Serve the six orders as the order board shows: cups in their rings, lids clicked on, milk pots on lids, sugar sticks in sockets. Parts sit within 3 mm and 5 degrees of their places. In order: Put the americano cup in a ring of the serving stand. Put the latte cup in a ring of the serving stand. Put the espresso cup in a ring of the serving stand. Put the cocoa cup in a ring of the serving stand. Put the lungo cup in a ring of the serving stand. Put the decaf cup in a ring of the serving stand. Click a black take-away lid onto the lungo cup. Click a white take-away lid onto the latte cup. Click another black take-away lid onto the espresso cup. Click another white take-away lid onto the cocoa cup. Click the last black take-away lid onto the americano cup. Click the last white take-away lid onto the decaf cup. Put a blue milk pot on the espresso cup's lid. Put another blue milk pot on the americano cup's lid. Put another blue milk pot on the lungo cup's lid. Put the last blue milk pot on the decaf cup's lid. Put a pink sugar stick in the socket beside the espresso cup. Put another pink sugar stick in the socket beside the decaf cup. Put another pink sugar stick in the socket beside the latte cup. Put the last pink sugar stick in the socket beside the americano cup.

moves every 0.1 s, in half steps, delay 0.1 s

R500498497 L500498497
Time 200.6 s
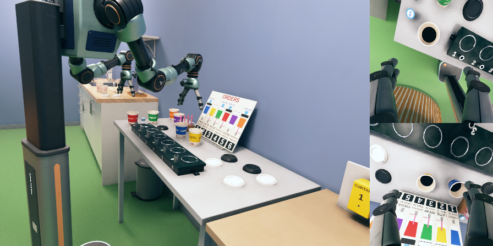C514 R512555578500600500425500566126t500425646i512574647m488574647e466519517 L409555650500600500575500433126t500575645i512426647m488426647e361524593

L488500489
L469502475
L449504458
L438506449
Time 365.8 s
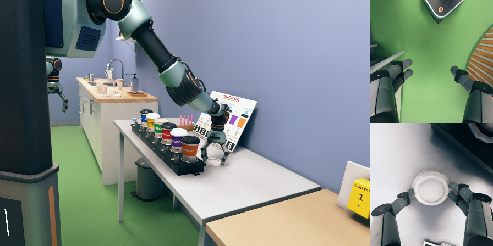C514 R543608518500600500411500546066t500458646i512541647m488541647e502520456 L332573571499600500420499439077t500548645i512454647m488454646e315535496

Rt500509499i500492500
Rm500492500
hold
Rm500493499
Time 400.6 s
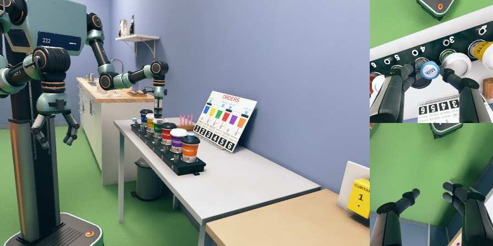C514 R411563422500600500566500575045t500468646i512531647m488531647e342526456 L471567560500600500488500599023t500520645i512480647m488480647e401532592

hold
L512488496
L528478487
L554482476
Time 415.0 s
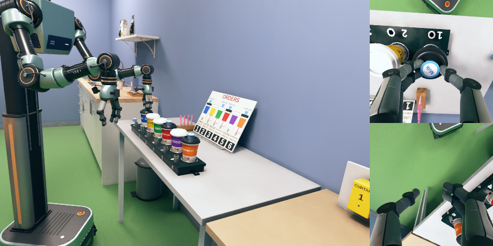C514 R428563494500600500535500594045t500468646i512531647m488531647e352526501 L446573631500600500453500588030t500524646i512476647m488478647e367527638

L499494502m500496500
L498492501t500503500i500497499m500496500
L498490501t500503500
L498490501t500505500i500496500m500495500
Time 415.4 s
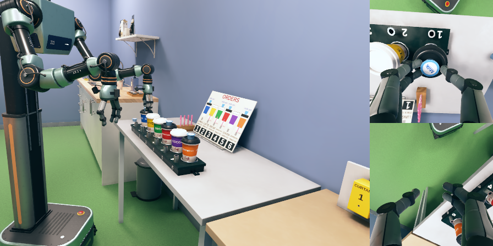C514 R428563494500600500535500594045t500468646i512531647m488531647e352526501 L446573631500600500453500588037t500527646i512473647m488474647e367526638

L499490502i500497500
hold
Lm500499500
hold
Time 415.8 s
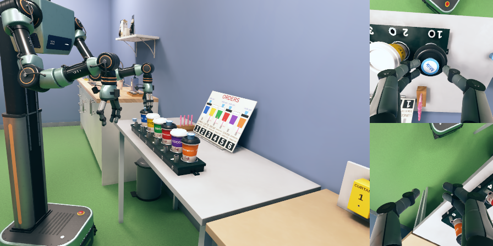C514 R428563494500600500535500594045t500468646i512531647m488531647e352526501 L446571631501600500453500588045t500532646i512470647m488470647e368526638

hold
L495480512501500502500t500501500i500499500m500499500
L493464529
L489466565i500499500
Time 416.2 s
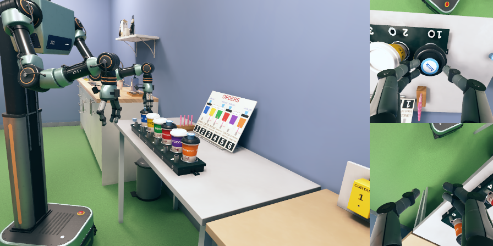C514 R428563494500600500535500594045t500468646i512531647m488531647e352526501 L446570632500600500453500588046t500532646i512469647m488469647e368526639

L483480598
L478492618
L474498619
L463498616
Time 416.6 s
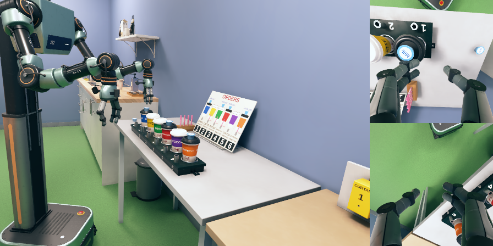C514 R428563494500600500535500594045t500468646i512531647m488531647e352526501 L444565649500600500453500588048t500533646i512468647m488468647e367528653

L453498610
L439498605
L431500595498500501500
L423514589
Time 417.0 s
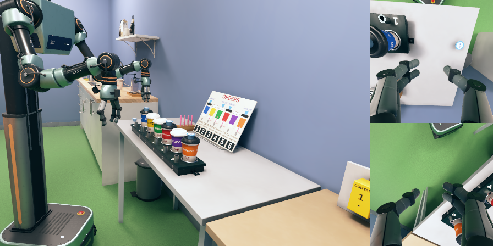C514 R428563494500600500535500594045t500468646i512531647m488531647e352526501 L435565672500600500453500588048t500533646i512468647m488468647e358528675

L424532581
L435562565
L452586546
L470606527
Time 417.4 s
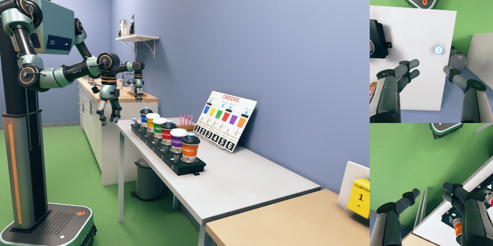C514 R428562494500600500535500594045t500468646i512531647m488531647e352526501 L420572689500600499453500589048t500533646i512468647m488468647e341524695

L482610517
L489602507
L493578504
L496548499
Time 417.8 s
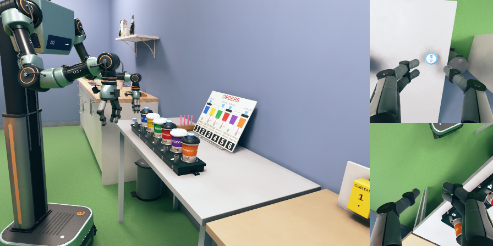C514 R428563494500600500535500594045t500468646i512531647m488531647e352526501 L416594693499600499453500588048t500533646i512468647m488468647e337527691

hold
L498498501
hold
L498500501
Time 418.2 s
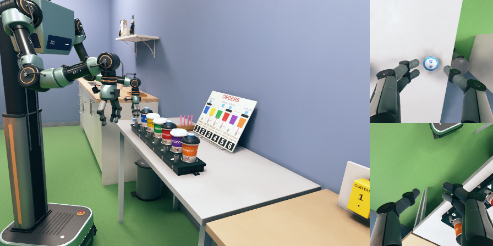C514 R428562494500600500535500594045t500468646i512531647m488531647e352526501 L415601694499600499453500588048t500533646i512468647m488468647e337529689

L498514499502500499500
L498530499
L498536499
L499530498
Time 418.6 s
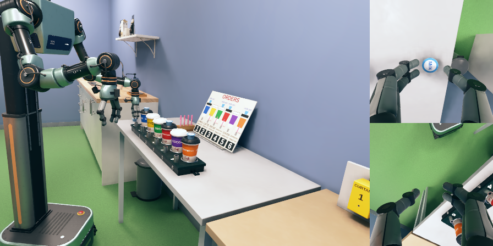C514 R428563494500600500535500594045t500468646i512531647m488531647e352526501 L415604694499600500453500588048t500533646i512468647m488468647e337530687

L500516500501500498500
L498504499
hold
Lt500495500i500505500m500504500
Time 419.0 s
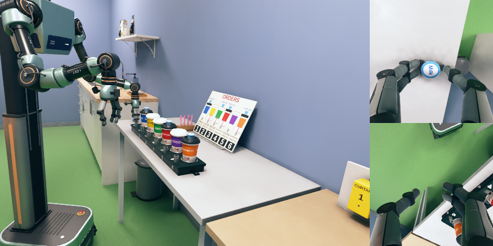C514 R428563494500600500535500594045t500468646i512531647m488531647e352526501 L415608693500600501453500588048t500533646i512468647m488468647e338530685

L498498501t500487500i500512500m500512500
Li500512500m500512500
Lt500487500i500513500m500512500
Lt500497499i500502499m500502499
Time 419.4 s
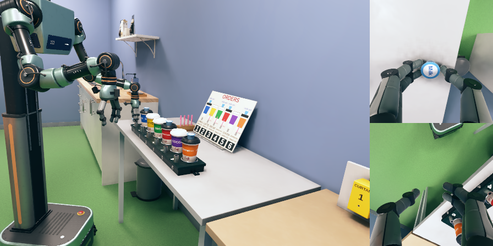C514 R428563494500600500535500594045t500468646i512531647m488531647e352526501 L415608693500600501453500588030t500523646i512477647m488477647e338530685

Lt500495498i500503499m500503499
Li500503498
Lt500493498i500506499m500505499
hold
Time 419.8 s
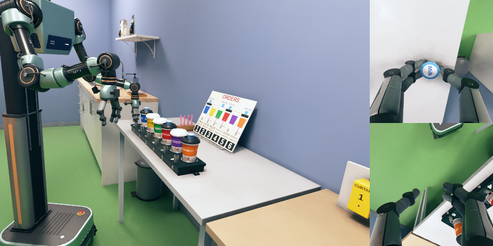C514 R428563494500600500535500594045t500468646i512531647m488531647e352526501 L415608693500600501453500588024t500520646i512479647m488479647e338530685

hold
Lt500495499
hold
L498498499
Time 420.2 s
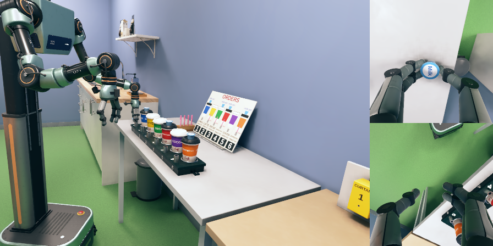C514 R428563494500600500535500594045t500468646i512531647m488531647e352526501 L415608694500600501453500588023t500520646i512480647m488480647e338530685

hold
hold
L498484499
L498464499
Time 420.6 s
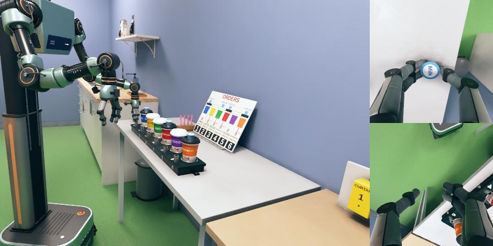C514 R428562494500600500535500594045t500468646i512531647m488531647e352526501 L415608693500600501453500588023t500520646i512480647m488480647e338530685

L498434499
L497410495
L492392492
L488380485
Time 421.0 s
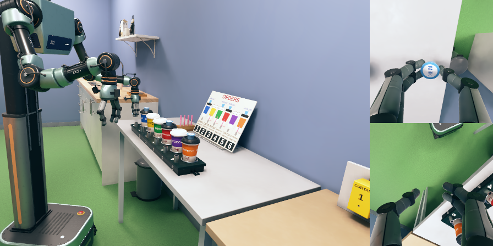C514 R428563494500600500535500594045t500468646i512531647m488531647e352526501 L415597693500600501453500588023t500520646i512480647m488480647e336528690

L479378475
L471388462
L460404444
L453426434
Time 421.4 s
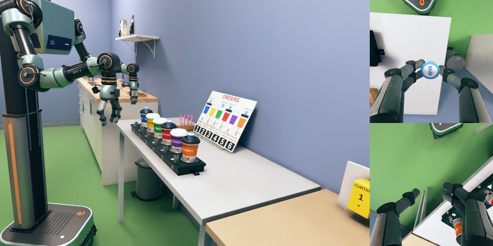C514 R428562494500600500535500594045t500468646i512531647m488531647e352526501 L412573688501600501454499589023t500520646i512480647m488480647e333522700

L456456437
L466480451
L480494472
hold
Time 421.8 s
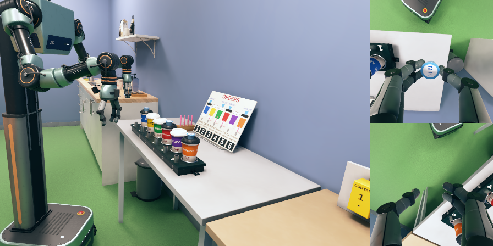C514 R428562494500600500535500594045t500468646i512531647m488531647e352526501 L403562676501600501453499588023t500520646i512480647m488480647e329523699

hold
hold
hold
hold
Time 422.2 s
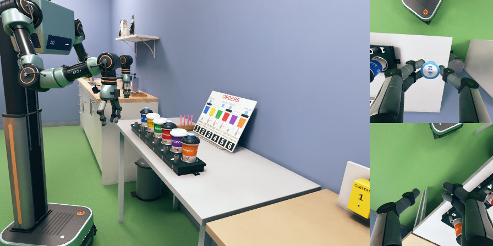C514 R428563494500600500535500594045t500468646i512531647m488531647e352526501 L403562675500600501453500588023t500520646i512480647m488480647e329524698

B502499499
B506494498
B514486495
L501498496 B522478492
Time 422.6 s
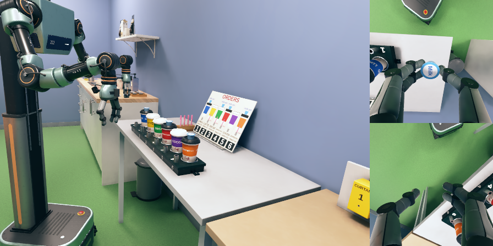C514 R428562493500600500535500594045t500468646i512531647m488531647e352526500 L403562674500600500454500589023t500520646i512480647m488480647e330524697

B529471489
B535464486
B540459484
B544455483
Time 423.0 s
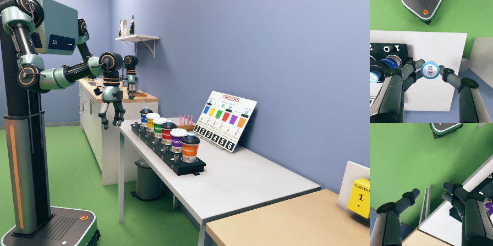C514 R434562481500600500537500593045t500468646i512531647m488531647e360526487 L414562662500600500456500590023t500520646i512480647m488480647e344524684

B547452482
B548450481
B549449480
B549449480
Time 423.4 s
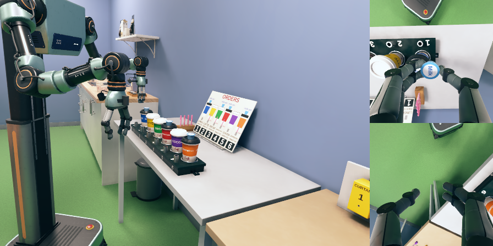C514 R448562450500600500542500591045t500468646i512531647m488531647e372526464 L438562632500600500461500592023t500520646i512480647m488480647e366524662

B549450481
B545454482
B541459484
B537463485
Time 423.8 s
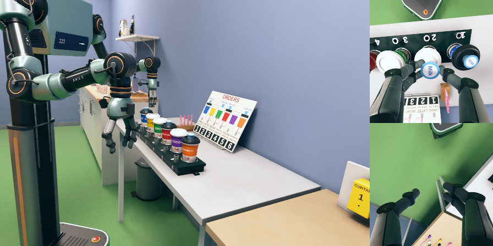C514 R459563420500600500547500588045t500468646i512531647m488531647e384526438 L458562602500600501466499594023t500520646i512480647m488480647e388524637

B531469488
B524475490
B517482493
B510490496
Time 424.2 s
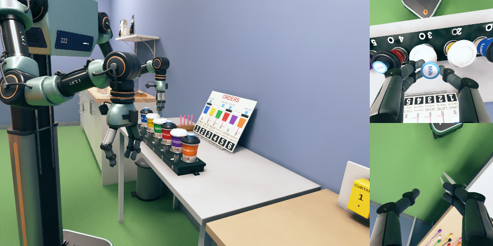C514 R464563400500600500550500586045t500468646i512531647m488531647e390526421 L471562582500600501470499595023t500520646i512480647m488480647e402523619

hold
hold
hold
hold
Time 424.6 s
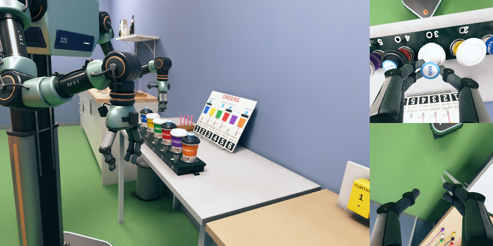C514 R465563396500600500551500586045t500468646i512531647m488531647e391526418 L473562579500600501470499595023t500520646i512480647m488480647e405523616

hold
hold
hold
hold
